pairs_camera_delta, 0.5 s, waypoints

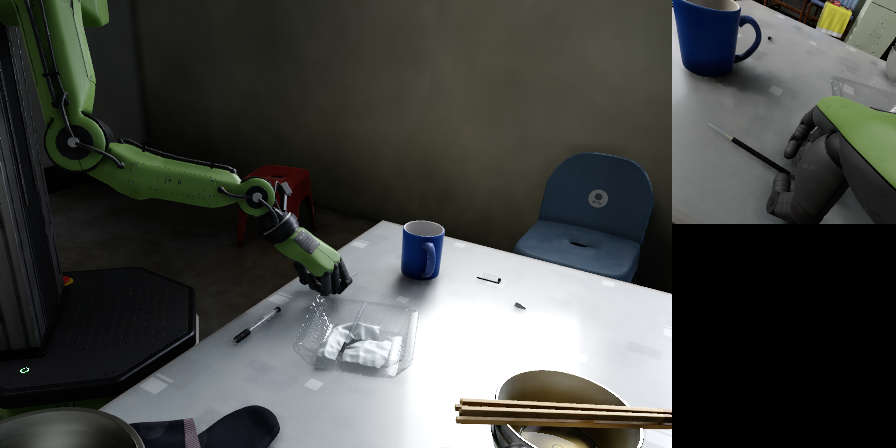R -21 123 1049, 9 81 58, 88 21 -42, 9, tips 18 30 107, 18 65 108, 6 43 74, -10 40 66. Camera 973, 3 -92 -39

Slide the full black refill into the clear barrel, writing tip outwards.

position x=+0 y=+7 z=+3 rotation rx=+0.0 ry=+0.1 rz=-0.1 grip=+1 thumb thumb_x=+0 thumb_y=+0 thumb_z=+0 index index_x=+0 index_y=+0 index_z=+0 middle middle_x=+0 middle_y=+0 middle_z=-1 ring ring_x=+0 ring_y=+0 ring_z=+0
